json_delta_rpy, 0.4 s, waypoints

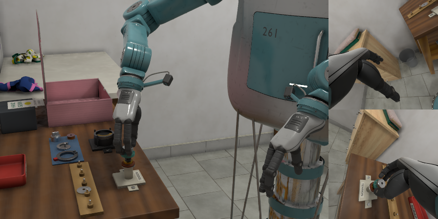R 411 -225 893, -1 0 -100, 85 53 -1, 32, tips 15 23 124, 24 70 125, 6 71 125. L 280 120 900, 0 0 -100, -100 0 0, 96, tips 15 12 123, 21 -106 124, 4 -106 125. Camera 952 517 1306, -63 -71 -33, -75 66 0

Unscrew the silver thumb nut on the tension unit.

{"right": {"position": {"x": 2.1, "y": -0.7, "z": 0.0}, "rotation": {"roll": -0.1, "pitch": -0.5, "yaw": -52.9}, "grip": 0.28, "thumb": {"thumb_x": 0.0, "thumb_y": 4.0, "thumb_z": 0.0}, "index": {"index_x": 0.0, "index_y": -4.0, "index_z": 0.0}, "middle": {"middle_x": 0.0, "middle_y": -4.0, "middle_z": 0.0}}}
